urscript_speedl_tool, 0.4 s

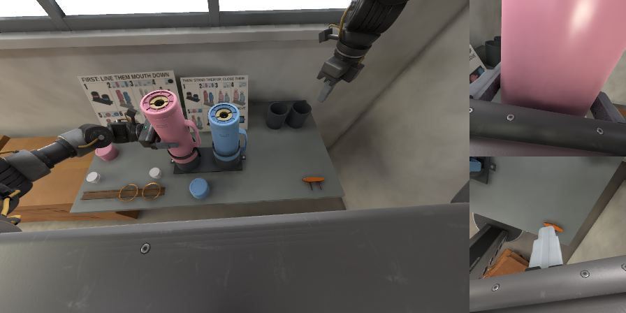R 272 330 399, 0 100 -1, 78 1 63, 0. L -215 466 369, 100 1 1, 1 -1 -100, 105. Base. Camera 694, 0 87 49, 100 0 0

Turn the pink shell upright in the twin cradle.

speedl(in_tool([0.000, 0.000, 0.000, 0.00, 0.00, 0.00]), a=5) # right
rq_move(254) # right
speedl(in_tool([0.127, 0.000, -0.001, 0.01, 0.00, 0.69]), a=5) # left
rq_move(33) # left
set_base([0.000, 0.000, 0.000])
